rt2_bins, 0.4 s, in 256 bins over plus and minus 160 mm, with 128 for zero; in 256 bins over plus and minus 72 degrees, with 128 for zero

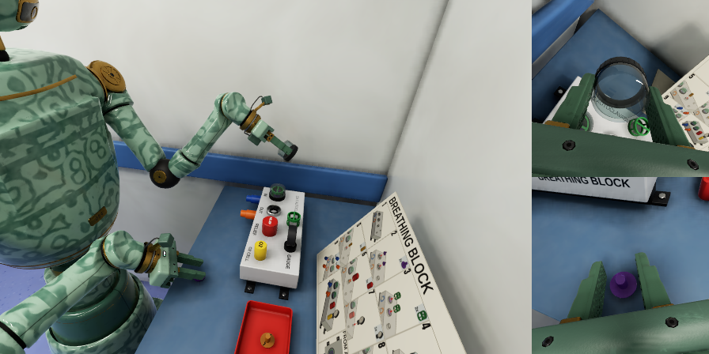R 434 -27 892, 70 42 -58, 50 -86 -1, 32. L 598 298 1110, 81 8 -57, 31 -90 31, 53. Camera 665 -446 1474, -14 83 -53, 98 19 5

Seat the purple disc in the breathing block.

0 126 129 116 128 128 128 181 128 128 128 128 128 128 156
